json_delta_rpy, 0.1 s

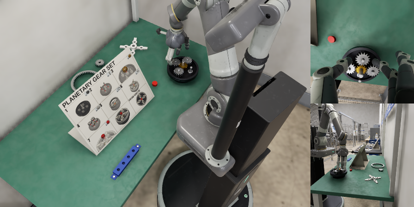R 488 -140 111, 0 0 -100, 38 -92 0, 58, tips 0 -42 176, 30 101 174, 0 39 178, -30 98 175. Base. Camera -269 623 1199, 45 -37 -82, -65 -76 -1

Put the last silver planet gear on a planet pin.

{"arm": {"position": {"x": 14.7, "y": 14.3, "z": 3.8}, "rotation": {"roll": -0.1, "pitch": -0.2, "yaw": -2.7}, "grip": 0.46, "index": {"index_x": 0.0, "index_y": 3.4, "index_z": -2.4}, "ring": {"ring_x": 0.0, "ring_y": 3.2, "ring_z": -2.3}}}
